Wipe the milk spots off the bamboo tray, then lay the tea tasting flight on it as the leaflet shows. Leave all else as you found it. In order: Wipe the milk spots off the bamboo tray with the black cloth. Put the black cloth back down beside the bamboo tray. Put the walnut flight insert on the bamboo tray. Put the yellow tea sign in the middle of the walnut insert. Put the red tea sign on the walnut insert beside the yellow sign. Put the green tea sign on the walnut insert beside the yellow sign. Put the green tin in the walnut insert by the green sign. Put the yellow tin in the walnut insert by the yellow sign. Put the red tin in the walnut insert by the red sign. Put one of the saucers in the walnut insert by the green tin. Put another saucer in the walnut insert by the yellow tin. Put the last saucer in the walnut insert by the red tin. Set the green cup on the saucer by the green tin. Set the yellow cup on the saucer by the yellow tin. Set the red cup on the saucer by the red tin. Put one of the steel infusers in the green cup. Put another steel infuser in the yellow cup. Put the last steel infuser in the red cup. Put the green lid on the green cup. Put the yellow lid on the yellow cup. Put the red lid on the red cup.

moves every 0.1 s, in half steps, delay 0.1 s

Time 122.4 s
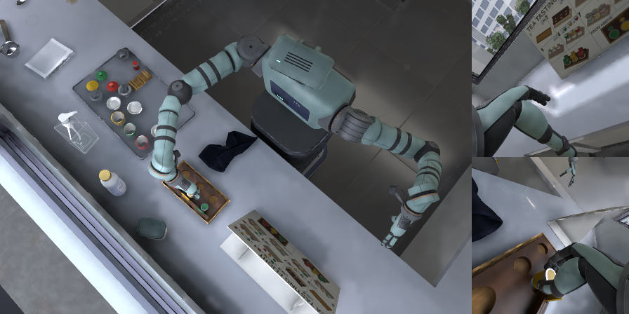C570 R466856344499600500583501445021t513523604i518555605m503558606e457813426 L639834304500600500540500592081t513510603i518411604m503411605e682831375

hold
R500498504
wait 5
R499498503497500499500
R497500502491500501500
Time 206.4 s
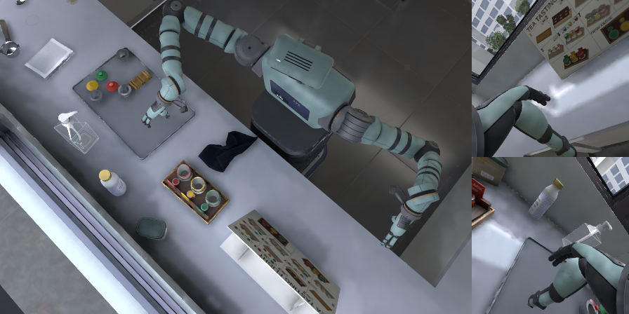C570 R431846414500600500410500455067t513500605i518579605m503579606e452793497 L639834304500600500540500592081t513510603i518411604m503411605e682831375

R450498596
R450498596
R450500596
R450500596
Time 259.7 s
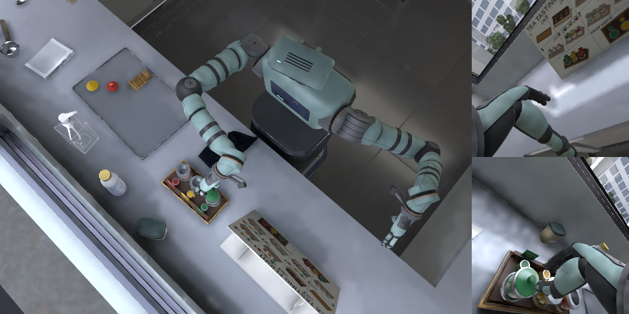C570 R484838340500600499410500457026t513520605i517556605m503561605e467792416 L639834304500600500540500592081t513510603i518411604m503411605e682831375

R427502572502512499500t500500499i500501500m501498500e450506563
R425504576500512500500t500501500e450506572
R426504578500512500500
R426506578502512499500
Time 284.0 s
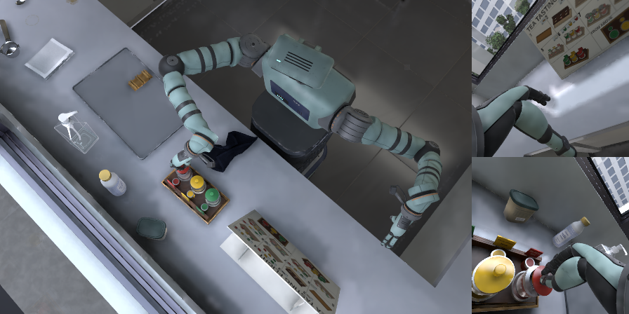C570 R459842363500600500404500471002t512532604i517542604m503551606e451793439 L639834304500600500540500592081t513510603i518411604m503411605e682831375

R499506498
R500506500
R498508501
R499508503
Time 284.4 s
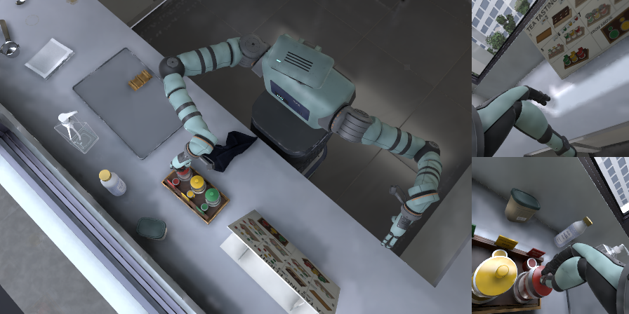C570 R459844362500600500404500471002t512532604i517542604m503551606e452794438 L639834304500600500540500592081t513510603i518411604m503411605e682831375

R499508503
R499506503
hold
Rt498512495i500499499
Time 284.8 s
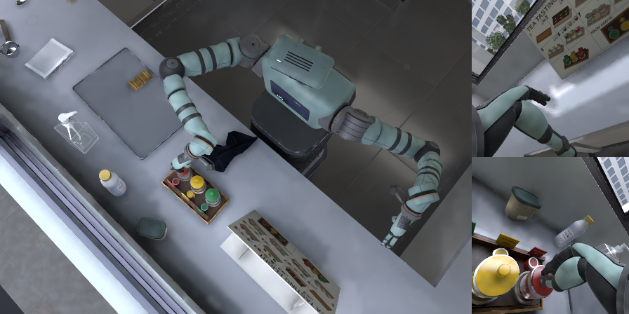C570 R458846362500600500404500471002t512531605i517542604m503551605e451796438 L639834304500600500540500592081t513510603i518411604m503411605e682831375

Rt499513495
Ri500499500
Rt499508497m501494498
Rt500501500i500499500m500499500
Rt500499500i500501500m500501500
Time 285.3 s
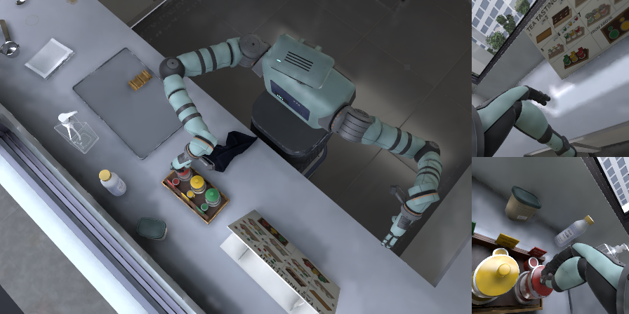C570 R458846362500600500404500471002t512532604i517542604m503551605e451796438 L639834304500600500540500592081t513510603i518411604m503411605e682831375

R499498503t500498500i500502500m500502500
R499492503t500498500i500503500m500503500
R500480504t500497500i500504500m500503500
R500468504t500493500i500511501m500507500
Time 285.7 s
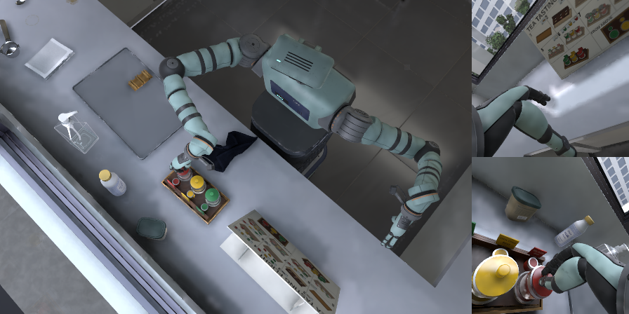C570 R458846362500600500404500471006t512529605i517543604m503553605e451796438 L639834304500600500540500592081t513510603i518411604m503411605e682831375

R500462507t500489500i500516501m500510500
R495464519i500514501m501507500
R485470542t501494500m501502500
R475474567
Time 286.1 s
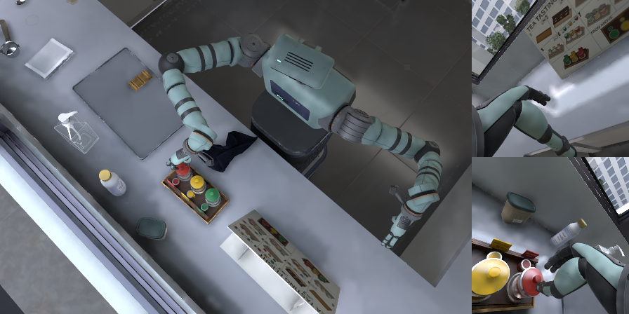C570 R458838365500600500404500471029t512519605i517558605m503562605e451791440 L639834304500600500540500592081t513510603i518411604m503411605e682831375

R466476586
R462478596i500501500
R463480597
R463480597
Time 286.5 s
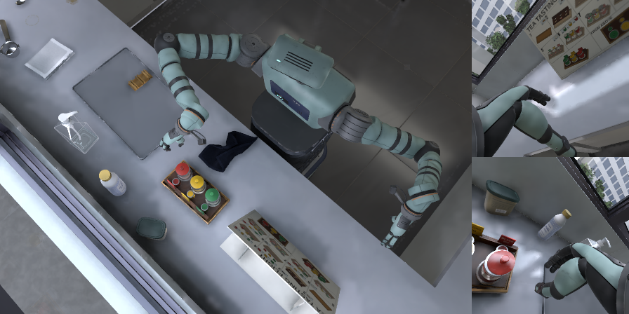C570 R450834383500600499404499471030t513518605i517560605m503561605e447788459 L639834304500600500540500592081t513510603i518411604m503411605e682831375

R463480597
R464482592
R470484581
R476486564
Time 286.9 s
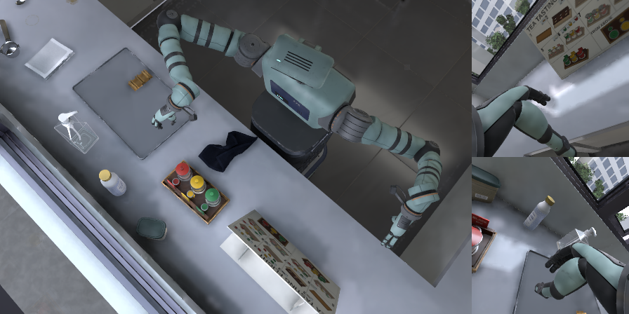C570 R443830403500600499404499471031t513518605i517561605m503561605e448787482 L639834304500600500540500592081t513510603i518411604m503411605e682831375

R484490543
R491492527
hold
hold
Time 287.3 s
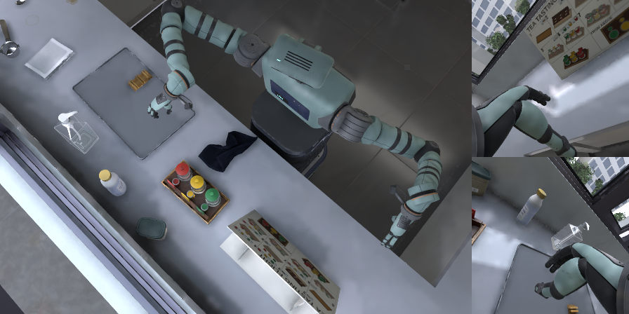C570 R439828411500600500404500471031t513518605i517561605m503561605e452787493 L639834304500600500540500592081t513510603i518411604m503411605e682831375

hold
hold
hold
hold
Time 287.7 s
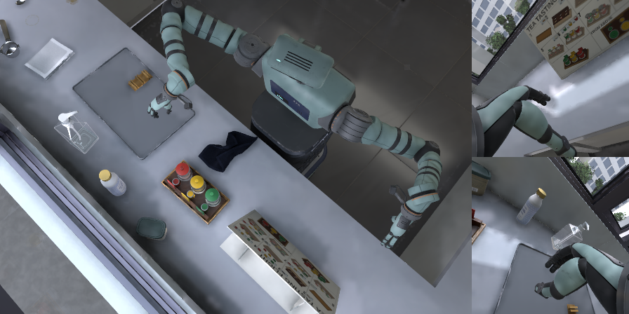C570 R439828411500600500404500471031t513518605i517561605m503561605e452786493 L639834304500600500540500592081t513510603i518411604m503411605e682831375

hold
hold
hold
hold
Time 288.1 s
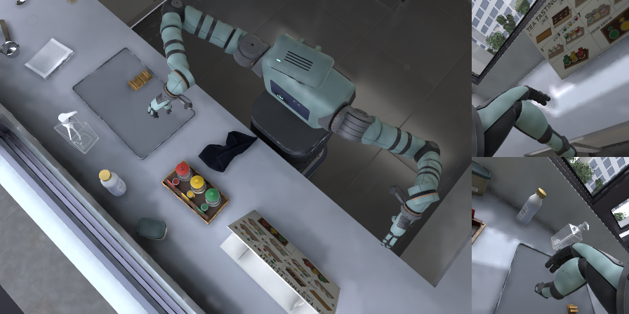C570 R439828411500600500404500471031t513518605i517561605m503561605e452786493 L639834304500600500540500592081t513510603i518411604m503411605e682831375

done
